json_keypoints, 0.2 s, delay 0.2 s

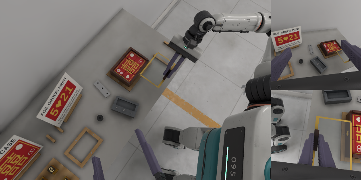R 312 -336 94, 22 52 -83, 92 -39 0, 11. L 447 24 345, 48 -75 -47, -65 -65 38, 128. Camera 445 26 859, -1 -31 -95, -97 -23 9
{"right": {"points": [285.8, -398.3, 192.7, 297.9, -329.9, 93.7, 326.7, -342.1, 93.6]}, "left": {"points": [389.7, 114.0, 400.5, 398.3, -23.9, 372.8, 495.1, 72.8, 316.4]}}

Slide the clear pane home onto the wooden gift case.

{"right": {"points": [305.3, -353.4, 170.9, 319.1, -284.8, 72.3, 345.4, -296.1, 72.3]}, "left": {"points": [389.8, 114.1, 400.5, 398.4, -23.9, 372.9, 495.2, 72.8, 316.5]}}
